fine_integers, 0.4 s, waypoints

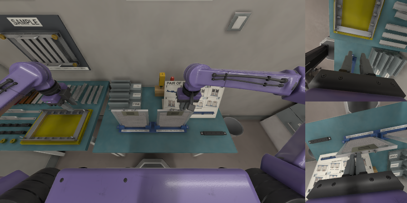R 405 -156 1002, 0 0 -100, 0 100 0, 8. L 402 415 1011, 0 0 -100, 100 0 0, 26. Base. Head 0 55. Camera 122 0 1452, 57 0 -82, 0 -100 0
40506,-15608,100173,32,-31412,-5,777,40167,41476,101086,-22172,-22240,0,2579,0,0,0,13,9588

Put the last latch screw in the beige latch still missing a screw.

40522,-15541,99321,28,-31422,-5,0,40165,41475,101088,-22173,-22239,0,2579,17,1,1,-1,9585
